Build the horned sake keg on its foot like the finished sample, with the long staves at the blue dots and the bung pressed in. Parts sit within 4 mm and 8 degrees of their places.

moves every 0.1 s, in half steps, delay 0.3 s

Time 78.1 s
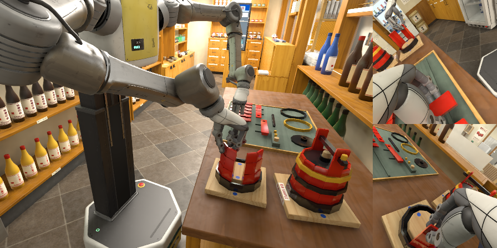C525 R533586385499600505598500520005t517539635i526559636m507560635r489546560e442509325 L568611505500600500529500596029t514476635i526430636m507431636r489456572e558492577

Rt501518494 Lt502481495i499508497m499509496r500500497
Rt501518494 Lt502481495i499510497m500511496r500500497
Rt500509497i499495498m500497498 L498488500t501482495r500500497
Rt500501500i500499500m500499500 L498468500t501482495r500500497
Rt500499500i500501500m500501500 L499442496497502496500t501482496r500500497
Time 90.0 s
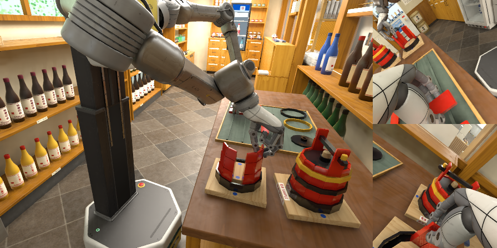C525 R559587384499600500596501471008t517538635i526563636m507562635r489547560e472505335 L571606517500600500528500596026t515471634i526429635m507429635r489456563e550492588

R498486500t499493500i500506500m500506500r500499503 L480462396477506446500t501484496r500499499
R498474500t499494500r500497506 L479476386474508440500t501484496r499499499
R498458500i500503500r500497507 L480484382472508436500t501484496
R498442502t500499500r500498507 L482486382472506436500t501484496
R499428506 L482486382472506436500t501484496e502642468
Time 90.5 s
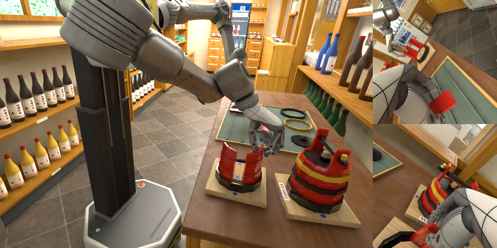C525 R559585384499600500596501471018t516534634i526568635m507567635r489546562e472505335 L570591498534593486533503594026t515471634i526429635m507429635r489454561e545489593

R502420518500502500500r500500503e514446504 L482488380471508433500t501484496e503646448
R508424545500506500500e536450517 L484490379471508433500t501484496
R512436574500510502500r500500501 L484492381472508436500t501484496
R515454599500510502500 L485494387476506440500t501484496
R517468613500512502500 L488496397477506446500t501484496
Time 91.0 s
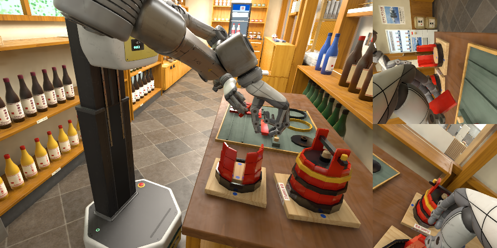C525 R560568387500600500595500470022t515532634i526569636m507569636r489543570e472495334 L567586465576553463541504591026t515471634i526429635m507429635r488454560e546522588

R518472620500514502500e596492578 L491496418482506457500t501484496e496572427
R518474620500514502500e593488585 L492498442488504468500t501484496e504542442
R517474611502512502500e581490586 L494498469494504483500t501484496e505518466
R515476599502510502500e566494580 L495498489t501484496e502504486
R510482576500508500500e550496565 Lt501484496
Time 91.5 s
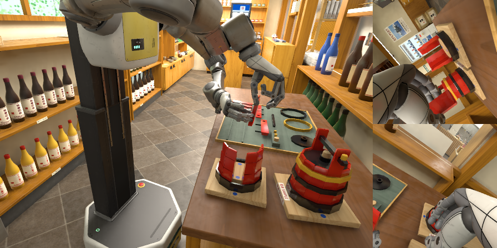C525 R565558414498600501591502459022t515532634i526569636m507569636r489543571e492490348 L566582439588505453547501588026t515471634i526429635m507429635r488454560e543551568

R505488553500506500500 L496500499500500500500t501484496
R501494524 Lt501484496
Lt501484496
Lt501484496
Lt501484496
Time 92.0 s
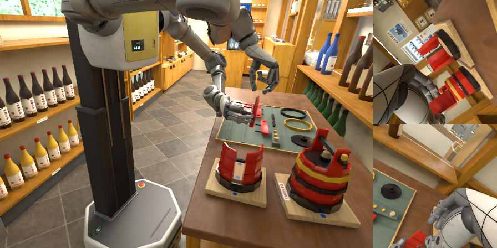C525 R568553435497600501588503452022t515532634i526569636m507569636r489543571e508488366 L565582437588500452548500588026t515471634i526429635m507429635r488454560e544554564

R498500500 Lt501484496
R500512502498500500500 Lt501484496
R500526502498500502500 Lt501484496
R498536502498498502500 Lt501484496
R498538502498498502500t500502500i500498500m500498500 Lt501484496
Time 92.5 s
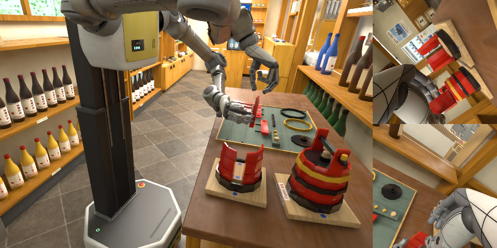C525 R568554435497600501588503452022t515532634i526569636m507569636r489543571e509488367 L565582437588500452548500588026t515471634i526429635m507429635r488454560e543554564

R496536499t501505500i500495500m500495500 Lt501484496
R496530497t501505500i500495500m500495500 Lt501484496
R496516497t501505500i500494500m500494500 Lt501484496
Rt501504500i500494500m500494500 Lt501484496
Rt501504500i500494500m500494500 Lt501484496
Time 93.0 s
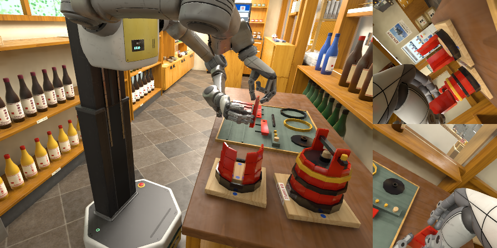C525 R568564436495600499588504453015t516535634i526566636m507566636r489543571e510494369 L565582437588500452548500588026t515471634i526429635m507429635r488454560e543554564

Rt500501499i499498499m500499499 Lt501484496
Rt501508497i499497498m500497497r500500499 Lt501484496
Rt502515495i498495498m499495497r500500497 Lt501488497i499506498m500506498
Rt502518494i498492497m499492496 Lt500496499i500502499m500502499
Rt501517495r500500497 Lt500501500i500499500m500499500
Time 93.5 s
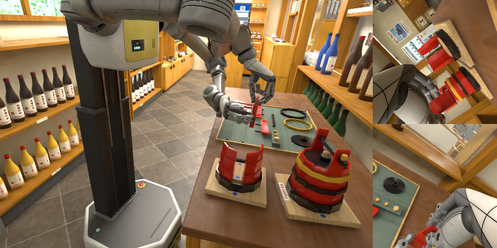C525 R568565436496600499588504453008t516537635i526561636m507561636r489543571e510495369 L565582437588500452548500588026t515471634i526429635m507429635r488454560e543554564

Rt501516495i499491497r500500497
Rt501516495r500500497 Li500499500m500499500
Rt501516494r500500497 Lt500501500i500499500m500499500
Rt501516494r500501497 Lt500503500i500497500m500497500
Rt501516494r500501497 Lt499506500i500494500m500493500r500501503
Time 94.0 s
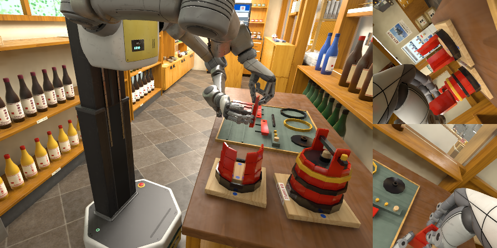C525 R568565436496600499588504453005t517539634i526561636m506561635r489543566e510495369 L565582437588500452548500588030t515473634i526427635m507427635r488454560e543554564

Rt501516494 Lt499504500r500501506
Rt501516494r500501498 Lr501501506
Rt501516495 Lr501501506
Rt501516495r500501499 Lr500501505
R500498498t501516495r499502499 L494498499r500501504
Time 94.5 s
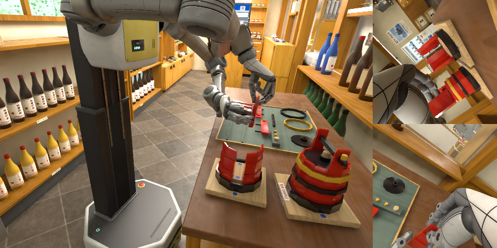C525 R568565436496600499588504453005t517540634i526561636m506561635r489545562e510495369 L565582437588500452548500588041t514478634i526421635m507420635r489455564e543554564

R513500492t501516494e502492502 L483498508
R521500481t501516494m500492497e500492498 L467498520500500502500
R501502462500496500500t501516494 L462500545505498511500
R471504444500494498500t500516494 L468502572511496524500e483468564
R439508431502492498500t500516494 L487502593515496536500e493432582
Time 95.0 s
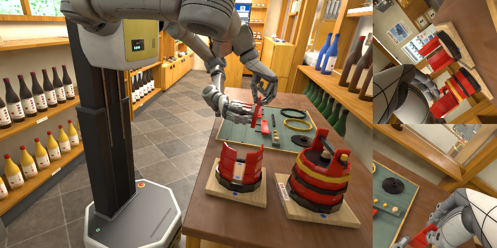C525 R571565435495600499588504453005t517540634i526561636m506561635r488547560e510495369 L563582438588501452548500588042t514478634i526420635m507420635r489456571e543554564

R415512426502490498500t500516494 L510504606520496547500t500498500i500501500m500502500e500404589
R405514427502488500500t500515494m499492496 L521506612521494553500t500497500e502386589
R405514429502488500500t500515494 L527506613523492554500t501491499i499504500m499504499r500500498
R405514429502490500500t500516494 L527508613523494554500t500499500i499500500m500501500r500500501
R407516429502490500500t500516495 L527508613523494554500i500501500r500500501
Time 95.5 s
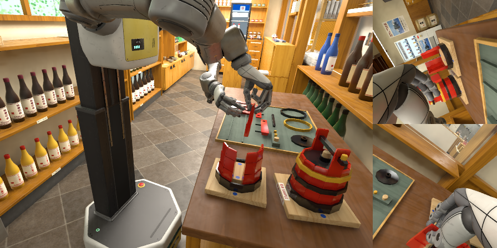C525 R558568419497600500591503459005t517540634i526561636m507561636r488547560e499494354 L560585461584533457545503589040t514477634i526421635m507421635r489456571e540541582

R421522431500490500500t500516495e401504440 L527508613523492554500
R440528435500492500500t500516495e413498454 L529508613523492554500
R467530449t500516494e441502472 L533512613523494556500
R489528464t500516494e466512485 L535512614523494556500
R500516482t500516494e487506494 L535512614523492556500
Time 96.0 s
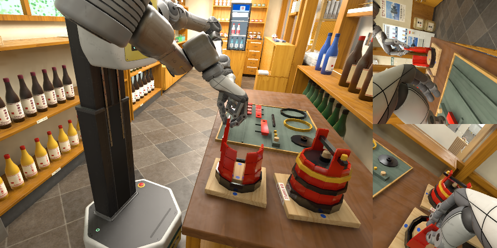C525 R535573400498600500595502468005t517539634i526560636m507561635r488547560e472496334 L566589492558577473538504593036t514475634i526423635m507423635r489456571e536510600

Rt500516494e498504500 L533518613525492554500
R498498498500500500500t500516494 L529530601522494547500
Rt500516494 L522542580517496537500
Rt500515495 L512546546513498524500
Rt500515495 L506542519
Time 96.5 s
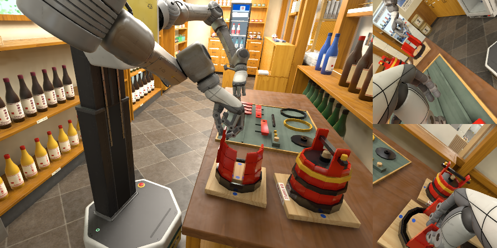C525 R533577394497600501595503469005t517539634i526560636m507561635r488547560e463498330 L573594522514599493530502595036t514475634i526423635m507423635r489456571e536491602

Rt500516495 L499526504
Rt500516495
Rt500516494 L498500500
Rt500516494
R498500500t500516494
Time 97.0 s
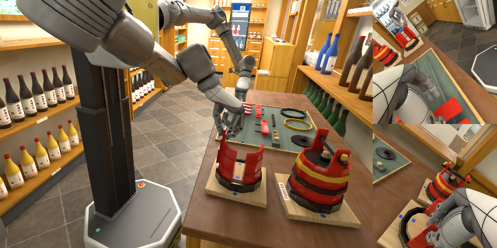C525 R533577394497600501595503469005t517539634i526560636m507561635r488547560e463498330 L575604531500600500529501596036t514475634i526423635m507423635r489456571e540495598

R501506494500500498500t500515494 L499510496
R502514488499500494500t500515494 L499522494
R502516488t500515495 L499528496
R499516492499500496500t500516495 L498524498
R499518496t500516495 L498520498500498500500
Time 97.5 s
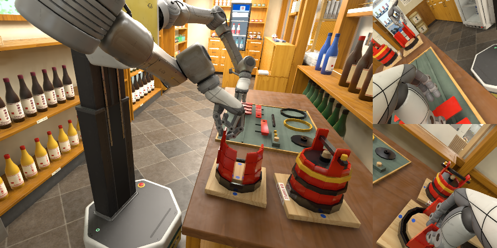C525 R533578393498600501595502469005t517539634i526560636m507561635r488547560e463498330 L575605531500600500529500596036t514475634i526423635m507423635r489456571e541496598

R498520498t500516495 L497516496t500499500i500501500m500502500
R496524499t500516495 L496508497500500500500t501495500i500504500m500505500
R498524500t500516494 Li500504500m500505500
R498514500t500516494 Lt501496500i500505500m500505500
R496504499t500516494 Lt500501500i499500500m500506500
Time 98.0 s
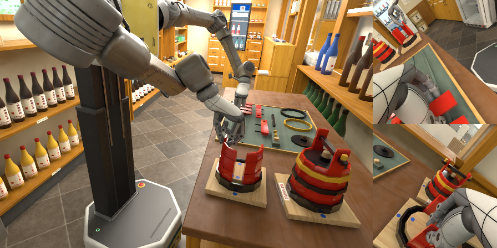C525 R534584392500600500595500469005t517539634i526560636m507561635r488547560e461503330 L575612530499600500528500596035t514475634i526424635m507424635r489456571e542501596

Rt500515495 Lt500494499i499502500m499503499r500500499
Rt500515495 Lt501487497i499505499m499504498r500500497
Rt500515495 Lt502480495i500508498m499506497
Rt500516495 Lt501483496m500507497r500500497
Rt500516495 Lt501483496i499509498m500509497r500500497
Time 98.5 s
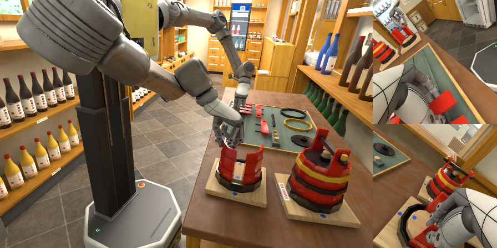C525 R534586392501600500595499469005t517539634i526560636m507561635r488547560e461506330 L575612530500600500529500596028t515472634i525427636m507429636r489456571e542502596

Rt500516495 Lt501483496r500500497
Rt500512496i498493497m500495497 L498494498t501483495r500500497
Rt500504499i499498499m500498499 L498476500t501483495r500499497
Rt500499500i500501500m500501500 L496456497t501483495r500499497
L495434489497502494500t501483496r500499497
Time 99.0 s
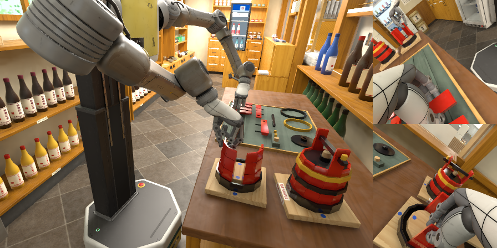C525 R534586392501600500595499469005t517539634i526560636m507561635r488547560e461506330 L575612530500600500529500596026t515470634i525428636m507429635r489456566e542502596

Rt500499500i500501500m500501500 L495420475490506487500t501483496
Ri500501500m500501500 L493426447479512473500t501483496r500499498
R498498500t500498500i500503500m500503500 L491444420469518460500t501483495
R498488500t499494500i500507500m500507500r500498503e504486499 L489466406462522451500t501483495r500499499
R498472500m500506500r500499505e503474496 L489480400459522446500t501483495
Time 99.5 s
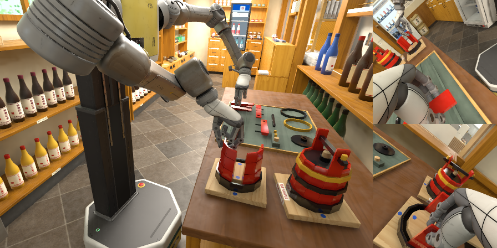C525 R534587392500600500595499469009t516537634i526562636m507562635r488547560e461506330 L575597526507600495531503595026t515470634i525428636m507429635r489455561e539493599

R498454500t500497500r501499506e497464494 L490488398459522446500t501483495
R500440502500498500500r501499506e497458496 L491488400459522446500t501483495
R503426506500492500500r500499505e498444498 L492488398459522444500t501483496
R510420517500480500500r500498504e502434500 L494490398459522444500t501483496
R522430533500460502500 L496492398459522444500t501483496
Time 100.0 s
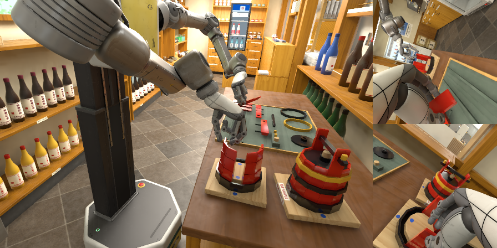C525 R534580392501600500595499470021t515532634i526569636m507569635r489545566e461501330 L575589499543580458554514583026t515470634i525428636m507429635r489454560e533505604

R532448549500444502500 L498492399459522446500t501483495
R539466558500434500500 L497492401461520448500t501483495
R540480560500430500500 L498492407464520453500t501483495
R540488560500430500500e549458527 L498494425471516462500t501483495
R538490560500432500500e558448536 L499494447480510471500t501483495
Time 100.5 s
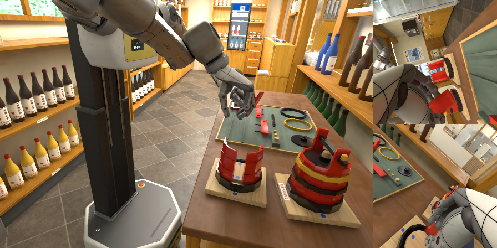C525 R540563400500600500600500502021t515532634i526569636m507569635r489543571e463486330 L574584471559531426576509564026t515470634i525428636m507429635r489454560e523543597

R538488562500430500500e568436550 L496496473490506485500t500483495
R536488561500432500500e576418567 L497498492497502496500t500483495
R530490550500446500500 Lt500483495
R523492535500460500500 Lt500483495
R516494528500468500500 Lt500483495
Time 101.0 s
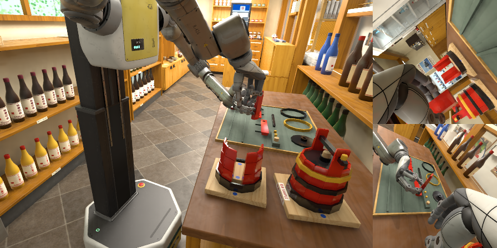C525 R550560416500600499579501562021t515532634i526569636m507569635r489543571e476474338 L574582455555500416584500555026t515470634i525428636m507429635r489454560e520563581

R521492523498472498500e543452566 Lt500483495
R524492530496464497500e531538512 Lt500483495
R522494543498450502500e531602482 Lt500483495
R526492550499440504500e541612495 Lt500483495
R533488555500434502500e558600530 Lt500483495
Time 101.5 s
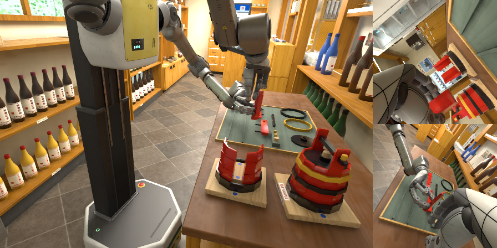C525 R558558425501600498553501585021t515532634i526569636m507569635r489543571e491454358 L574582456555500416584500555026t515470634i525428636m507429635r489454560e520564580

R536488561500430500500e567582557 Lt500483495i499509497
R536488563500430500500 Lt500483495
R536488561498432500500 Lt500483496
R535490555498434500500 Lt500483495m500508497
R530490548498442502500e554532610 Lt500483495
